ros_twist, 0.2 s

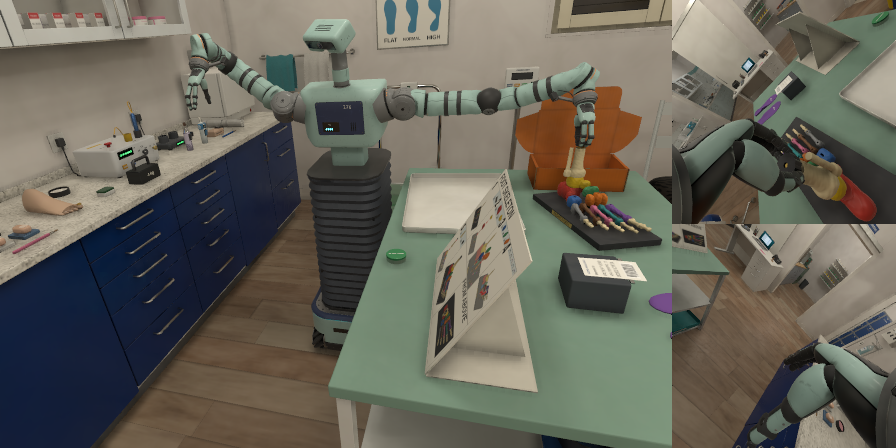R 391 -401 396, 0 0 -100, 100 0 0, 81, tips 13 -10 103, 18 89 104, 3 90 105. L 250 805 220, 0 1 -100, -99 -14 0, 24, tips 14 -22 104, 18 -57 105, 3 -58 105. Base. Camera 1639 436 600, -86 -27 -44, -27 96 -8

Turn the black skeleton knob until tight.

right_twist: {linear: {x: 0.000, y: 0.000, z: 0.000}, angular: {x: 0.00, y: 0.00, z: 0.00}}
right_gripper: {position: 0.081}
right_thumb: {thumb_x: 0.000, thumb_y: 0.000, thumb_z: 0.000}
right_index: {index_x: 0.000, index_y: 0.000, index_z: 0.000}
right_middle: {middle_x: 0.000, middle_y: 0.000, middle_z: 0.000}
left_twist: {linear: {x: 0.000, y: 0.004, z: -0.001}, angular: {x: 0.00, y: 0.00, z: 0.00}}
left_gripper: {position: 0.009}
left_thumb: {thumb_x: 0.014, thumb_y: 0.055, thumb_z: 0.015}
left_index: {index_x: 0.002, index_y: -0.031, index_z: 0.014}
left_middle: {middle_x: 0.001, middle_y: -0.017, middle_z: 0.008}
cmd_vel: {linear: {x: 0.000, y: 0.000}, angular: {z: 0.00}}
